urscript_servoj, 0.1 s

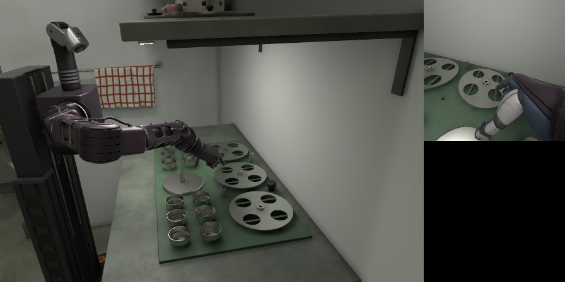R joints 104 55 -114 118 57 -41 93, 515 -110 951, 2 45 -89, 100 -5 -1, 57, tips 12 -8 104, 12 87 105, 6 37 61, -9 34 53, -19 33 47. Torso joints 623. Base. Camera 499 -1017 1424, 3 92 -39, 100 -4 -3
servoj([1.8186, 0.9571, -1.9954, 2.0520, 0.9861, -0.7206, 1.6191])
rq_move(73)
set_thumb([0.012, -0.008, 0.104])
set_index([0.012, 0.087, 0.105])
set_middle([0.006, 0.037, 0.061])
set_ring([-0.009, 0.034, 0.053])
set_little([-0.019, 0.033, 0.047])
set_torso([0.623])
set_base([0.000, 0.000, 0.0000])

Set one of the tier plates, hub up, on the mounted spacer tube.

servoj([1.7189, 0.7478, -1.9147, 1.8817, 0.8314, -0.9280, 1.9690])
rq_move(71)
set_thumb([0.012, -0.009, 0.103])
set_index([0.013, 0.088, 0.104])
set_ring([-0.009, 0.034, 0.055])
set_little([-0.018, 0.033, 0.048])
set_base([0.000, 0.000, -0.0003])
